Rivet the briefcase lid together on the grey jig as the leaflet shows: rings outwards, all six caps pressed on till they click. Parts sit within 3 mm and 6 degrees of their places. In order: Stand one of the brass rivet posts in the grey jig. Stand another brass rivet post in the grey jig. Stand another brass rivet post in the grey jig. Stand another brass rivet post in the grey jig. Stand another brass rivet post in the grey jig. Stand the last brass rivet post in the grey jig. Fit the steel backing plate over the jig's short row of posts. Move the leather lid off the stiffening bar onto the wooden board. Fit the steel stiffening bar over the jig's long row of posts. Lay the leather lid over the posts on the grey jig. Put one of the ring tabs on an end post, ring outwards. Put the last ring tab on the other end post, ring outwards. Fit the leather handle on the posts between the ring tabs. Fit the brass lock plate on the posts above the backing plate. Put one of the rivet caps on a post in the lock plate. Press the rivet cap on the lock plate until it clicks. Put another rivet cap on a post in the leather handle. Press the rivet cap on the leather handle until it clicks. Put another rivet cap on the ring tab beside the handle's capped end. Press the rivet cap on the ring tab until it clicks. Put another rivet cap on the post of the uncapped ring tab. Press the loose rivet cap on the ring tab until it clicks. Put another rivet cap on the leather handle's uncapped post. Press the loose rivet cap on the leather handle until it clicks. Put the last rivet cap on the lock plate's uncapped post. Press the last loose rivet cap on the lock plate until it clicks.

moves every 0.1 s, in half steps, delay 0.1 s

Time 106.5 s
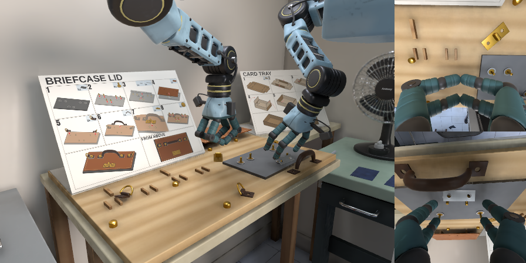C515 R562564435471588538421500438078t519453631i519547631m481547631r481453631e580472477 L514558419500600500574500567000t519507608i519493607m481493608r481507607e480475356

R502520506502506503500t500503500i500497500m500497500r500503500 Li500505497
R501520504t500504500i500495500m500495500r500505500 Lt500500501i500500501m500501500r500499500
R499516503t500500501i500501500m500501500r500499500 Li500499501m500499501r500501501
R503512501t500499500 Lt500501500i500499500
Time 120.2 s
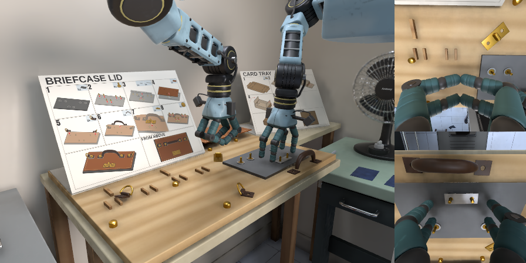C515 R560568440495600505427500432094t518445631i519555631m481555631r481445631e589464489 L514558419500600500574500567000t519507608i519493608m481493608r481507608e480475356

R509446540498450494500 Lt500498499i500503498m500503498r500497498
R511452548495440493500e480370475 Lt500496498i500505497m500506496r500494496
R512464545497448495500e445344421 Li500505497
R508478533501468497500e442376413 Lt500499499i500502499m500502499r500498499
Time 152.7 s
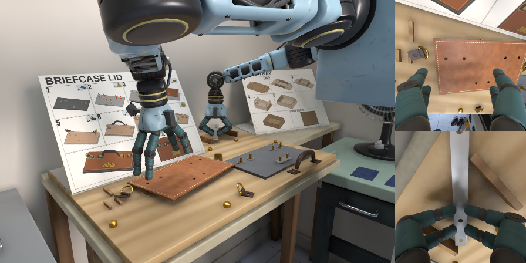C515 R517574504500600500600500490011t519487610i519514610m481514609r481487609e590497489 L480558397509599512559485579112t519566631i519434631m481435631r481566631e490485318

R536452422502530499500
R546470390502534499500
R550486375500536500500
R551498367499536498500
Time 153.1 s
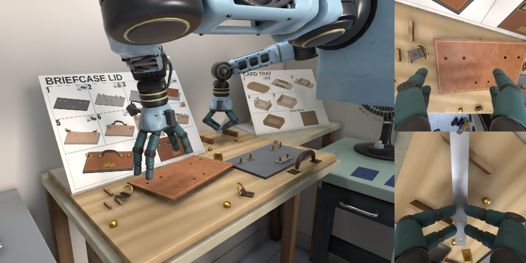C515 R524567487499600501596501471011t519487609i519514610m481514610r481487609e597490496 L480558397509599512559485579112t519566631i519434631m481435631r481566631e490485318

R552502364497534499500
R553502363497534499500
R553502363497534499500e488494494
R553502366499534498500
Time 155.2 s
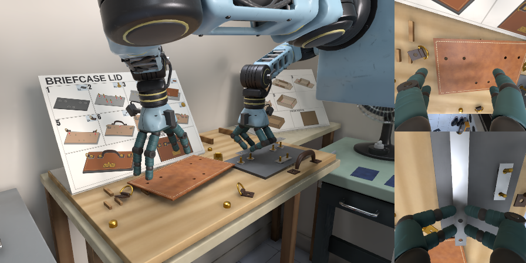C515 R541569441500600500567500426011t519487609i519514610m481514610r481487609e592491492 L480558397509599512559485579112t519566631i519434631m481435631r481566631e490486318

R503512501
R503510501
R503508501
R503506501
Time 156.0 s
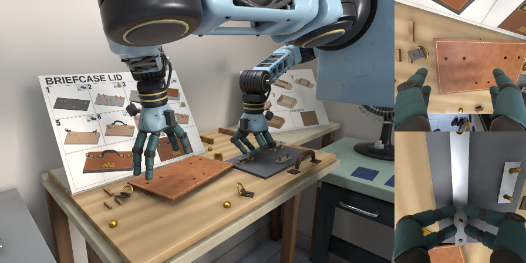C515 R541573441501600500567500426011t519487609i519514610m481514610r481487609e592493492 L480558397509599512559485579112t519566631i519434631m481435631r481566631e490486318

R503510501t500514489i500480480m500480480
R503510501
R503508501
R503506501
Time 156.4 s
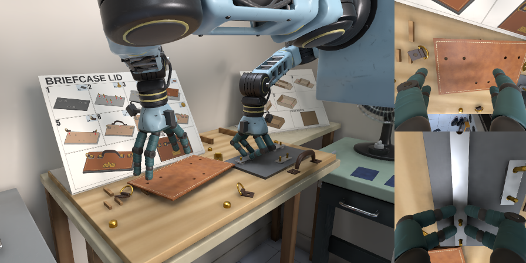C515 R541575441500600500567500426011t519487609i519514610m481514609r481487609e592494491 L480558397509599512559485579112t519566631i519434631m481435631r481566631e490486318

hold
hold
R503498501t500513490i500481482m500481483r500519483 L501504497t500498500i500502500m500502500r500497500
Rt500506496i500490493m500490493r500510493 L499512496502500499500t500490500i500509500m500509500r500491500
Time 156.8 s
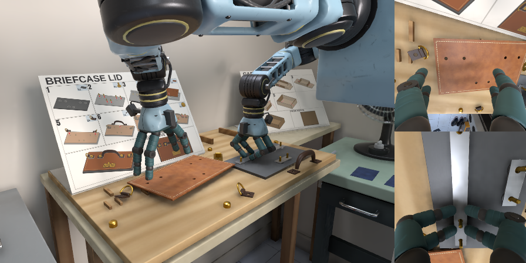C515 R541576441501600500567500426011t519487609i519514610m481514609r481487609e592495491 L480558397509599512559485579112t519566631i519434631m481435631r481566631e490486318

R503496501t500499500i500501500m500501500r500499500 L497526492502502499500t500492503i500513504m500512504r500487504
Rt500497500i500503500m500503500r500497500 L493534490503502498500t500498500i500504500m500503500r500496500
Rt500495500i500505500m500505500r500495500 L494532492t500498499i500503499m500502499r500497499
R503496501t500488501i500512501m500512501r500488501 L498522494t500500498i500499498m500498498r500500498
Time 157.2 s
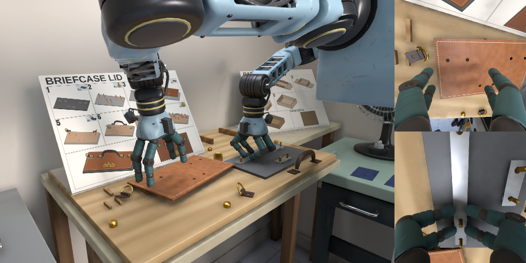C515 R541575441501600500567500426015t519484609i519516610m481516610r481485609e592494491 L479563396510599513559483579100t519559632i519443632m481442633r481557632e490486318

R503492501t500479510i500523511m500523512r500477511 L501512497502502499500t500498499i500502499m500501499r500498499
R503490501t500474519i500530521m500530521r500470521 Lt500498500i500501500m500501500r500499500
R502488499t500463519i500538519m500538519r500462519 L503500501t500487502i500520502m500519502r500480502
R502488499t500467511i500531512m500532512r500470512 Lt500498500i500501500m500502500r500499500
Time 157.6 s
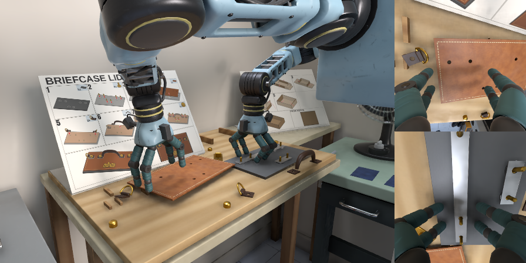C515 R541573441500600500567500426057t519463624i519536624m481537624r481464624e592494492 L479565396511598514560482578096t519556632i519445631m481443632r481555631e490486318

R499492498t500474503i500530504m500527503r500474504 Lt500493501i500511501m500510501r500489501
R499488491501498502500t500491500i500534497m500525497r500487500 Lt500505498i500492498m500493498r500509498
R490474485502486503500t500499500i500535492m500508498 Lt500504499
R476460487501470504500i500518494m500501500r500498500
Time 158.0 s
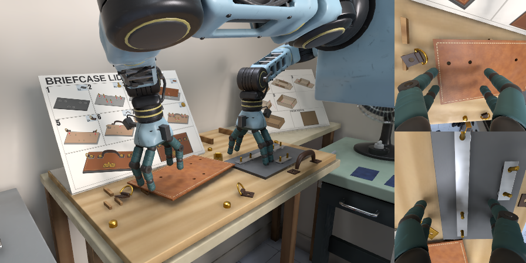C515 R539570441501600500569500427112t519433631i519565633m481570630r481434631e591492491 L479565396511598514560482578088t519553631i519449632m481448632r481551632e490486318

R464462483498448504500i500510495m500496501
R453472484496432505500i500496501
R446480482495422506500i500492502
R445486480496420508500i500492502
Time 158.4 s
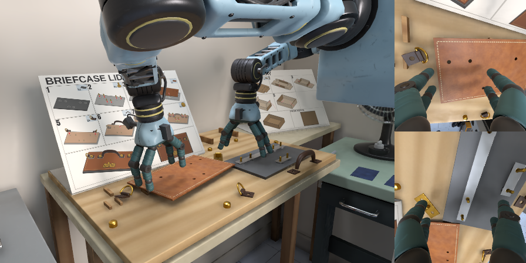C515 R533565438499600499587500451112t519434631i519572629m481566631r481434631e588490489 L479565396511598514560482578093t519555631i519446631m481445631r481555631e490486318

R445488480497418509500
R445490480497418509500
R445490480498418511500
R445492480498418511500
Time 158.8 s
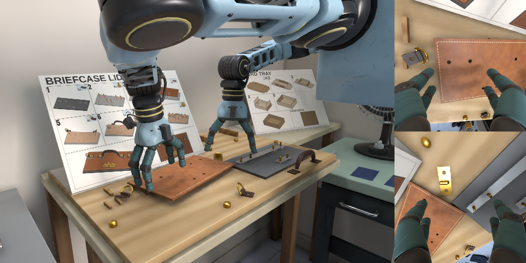C515 R521562434496600495600504504112t519434631i519566631m481566631r481434631e582490483 L479565396511598514560482578093t519555631i519446631m481445631r481555631e490486318

R443492481498418511500
R443492481499418513500
R446496482500418514500
R449502482500420514500
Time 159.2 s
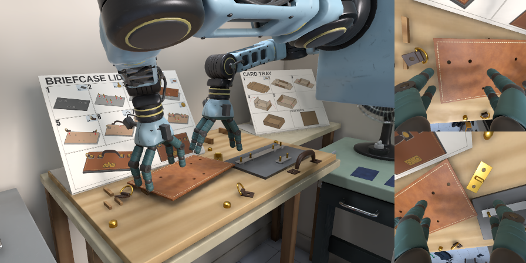C515 R512561431494599492588509546112t519434631i519566631m481566631r481434631e579491478 L479565396511598514560482578093t519555631i519446631m481445631r481555631e490486318

R458512485501432512500
R469518490501446509500
R481518494500468507500
R492512496
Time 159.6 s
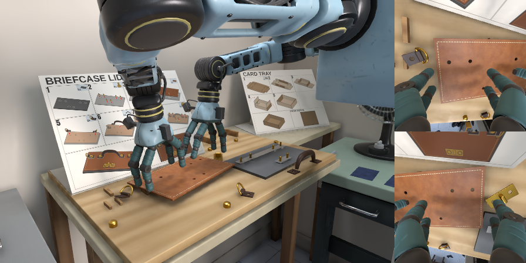C515 R504564428492599489562514578112t519434631i519566631m481566631r481434631e574494472 L479565396511598514560482578093t519555631i519446631m481445631r481555631e490486318

R498506497
R500502500501500502500
hold
hold
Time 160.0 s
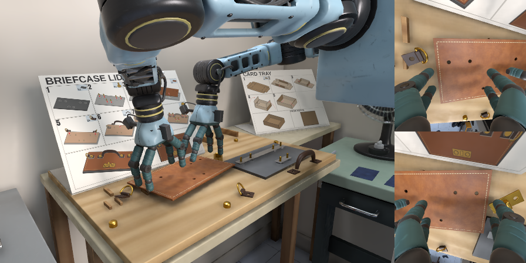C515 R504565428491599489560514579112t519434631i519566631m481566631r481434631e574494471 L479565396511598514560482578093t519555631i519446631m481445631r481555631e490486318

hold
R504504499 L502504499
R504512499 L502512499
R504520499 L502520499
R503524501 L502524499
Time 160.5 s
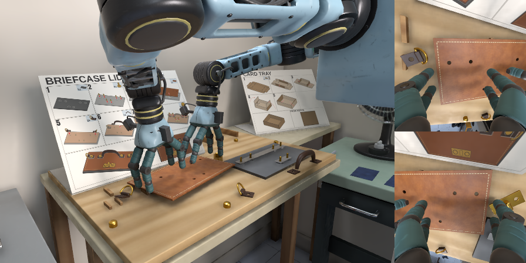C515 R504567428491599489560514579112t519434631i519566631m481566631r481434631e574495471 L479567396511598514560482578093t519555631i519446631m481445631r481555631e490487318

R502522499 L504520499
R502516499 L504516499501498502500
R501508497 L507508503
R499504496 L506504505
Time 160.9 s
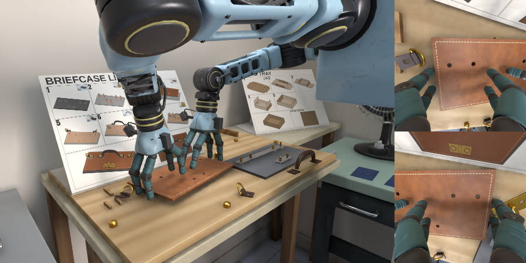C515 R503570428491599489560514578112t519434631i519566631m481566631r481434631e574497470 L479570396511598514560482578093t519555631i519446631m481445631r481555631e490487319

R497500492 L508500509
R497500492 L508500509
hold
Ri500499501
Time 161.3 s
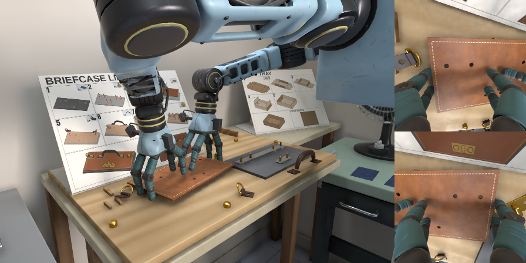C515 R503570427491599489560514578112t519434631i519568630m481568630r481434631e573497468 L480570397510598514559483579096t519555631i519443630m481443631r481555631e489488320

Li500502501m500502500
Ri500497502m500497501 Li500503501m500503501
Ri500496502m500496501 Lm500504501
Rm500496502 Li500504501
R502498496i500495502m500495502 L504498502m500505501
R501498494 Li500505501
Ri500495502 L505498504
Ri500494502m500494502 Li500506501m500506501
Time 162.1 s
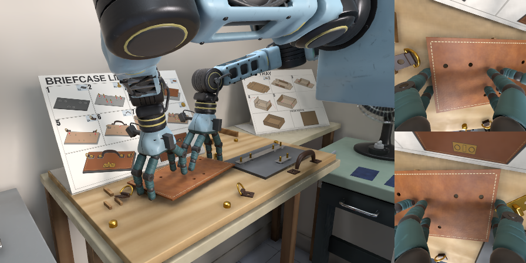C515 R503570427491599489560514579112t519434631i519568630m481568630r481434631e573497468 L480570397510598514559483578096t519555631i519443631m481443631r481555631e489488320

hold
Ri500493503m500493503 L506498501i500507502m500507501
Ri500492503m500492503 Lm500508501
Li500508502
Ri500491503m500491503
R501494497i500491503 L505494504m500508502
R501490497i500491503m500490503 L505490504i500508502m500509502
R501486497i500491503 L505486504
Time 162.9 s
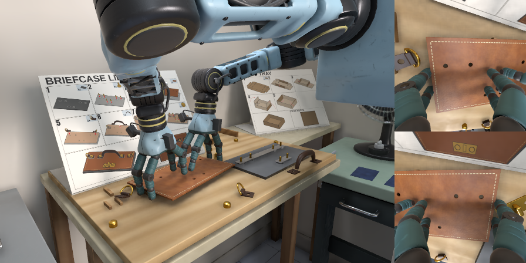C515 R503570427492599489560514579112t519434631i519568630m481568630r481434631e573497468 L480570397510599514560483578096t519555631i519443631m481443630r481555631e489488320

R501484494i500491503m500490504 L507484503i500509502
R501484494i500491503 L507484503i500510501m500510502
R502482496i500490503 L505482504
R506478498 L509478506i500511501m500511502
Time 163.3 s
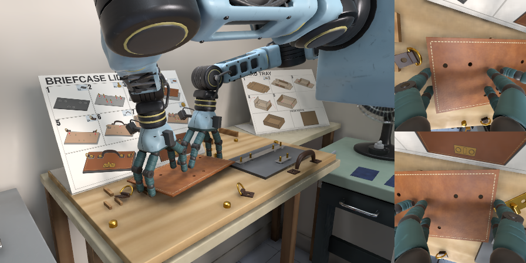C515 R503568427491599489560514579112t519434631i519567631m481568631r481434631e573496469 L480568397510599514559483579096t519555631i519443631m481443631r481555631e490487319

R516472501m500489504 L517472510
R538470510498502501500 L542470522500502500500
R563470524 L566472535500504500500m500511501
R588478536498506501500m500489503 L589478548500508500500i500511501
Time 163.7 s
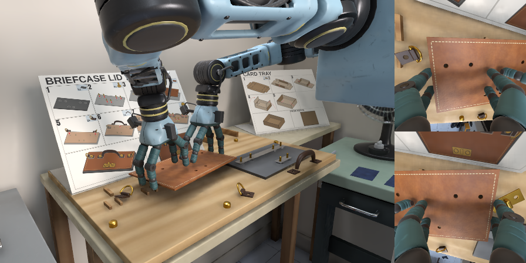C515 R505565428491599490561514578112t519434631i519567631m481567631r481434631e575494472 L482564398510599514560483579095t519555631i519444631m481444631r481555631e490487319

R606484544498508501500i500490504 L603486557502510499500
R616490544497510499500i500489504m500488503 L611492562502510499500
R618492544499510498500 L614494562502510499500
R618494544499510498500m500488504 L615492564501510497500i500510502m500510502e464532586
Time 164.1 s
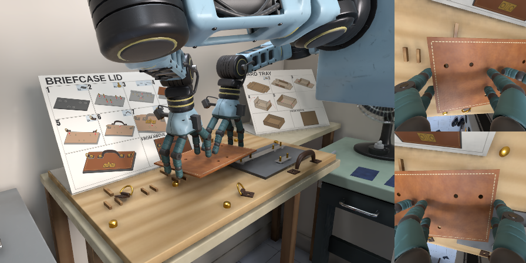C515 R522562436490599490564515576112t519434631i519567631m481567630r481434631e586490487 L497562406510599513563484576094t519555631i519445631m481445631r481555631e486490325

R617494546499510498500 L615492564502510499500
R617492546499510498500m500487504e600482557 L617492563502512499500m500511502
R618494547499510498500i500488504e605478549 L617494563502512499500i500511502
R620494546499510498500 L617494563502512499500
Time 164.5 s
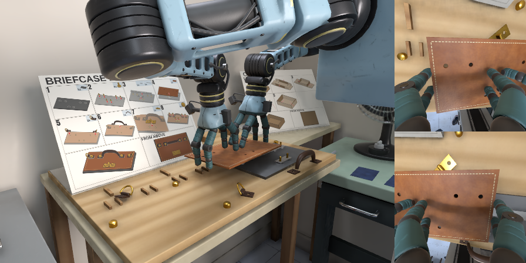C515 R544561445489599491569514571112t519434631i519567631m481567630r481434631e608486501 L518561418511599512568484571095t519555631i519444631m481444631r481555631e480497346

R616496544499510498500 L613496561502510499500i500512502
R601506537499508498500m500487504 L601506554502508499500m500512502
R581518529499506498500 L584516544503506498500
R553522517 L559520529i500512502
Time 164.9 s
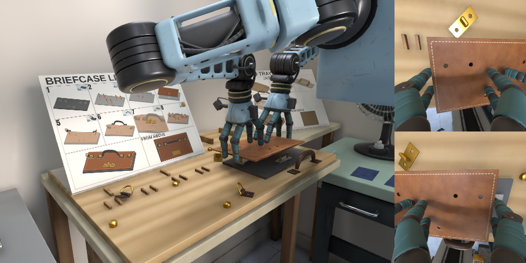C515 R562561453489599491573515567112t519434631i519566631m481567631r481434631e623485505 L534561427511599511572484568095t519555631i519444631m481444631r481555631e480503361

R529518507m500487505 L536518517
R510510500 L517512507502502499500
Ri500488504m500486505 Li500513502m500513502
hold
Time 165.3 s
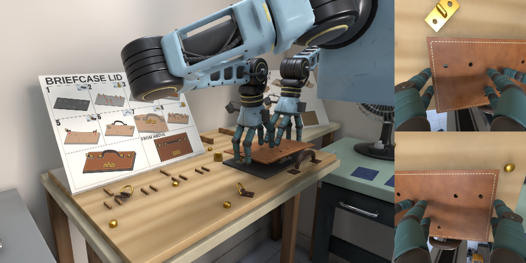C515 R569564456489599491574514566112t519434631i519567631m481567631r481434631e631486506 L541564430512599511573484566095t519555631i519444631m481444631r481555631e482507369

hold
Ri500487503 Li500513502m500513502
hold
R497500495m500485504 L504500502i500514502
R497504495 L504504502
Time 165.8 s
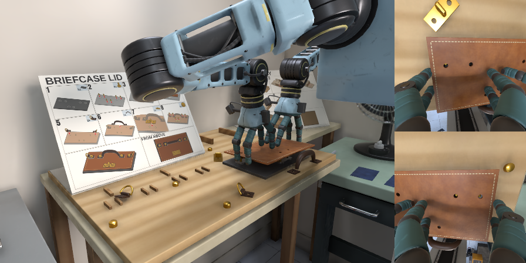C515 R569564456490599491574514566112t519434631i519566631m481567631r481434631e631486506 L541564430512599511573484566095t519555631i519444631m481445631r481555631e482507369

R498506494i500488504 L505506504
R502508499i500505499m500504499 L504508502
R503508501i500510498m500509497 L505508504i500508501m500507501
R503498501i500510497m500510497 L504498502500500500500i500507500m500505500
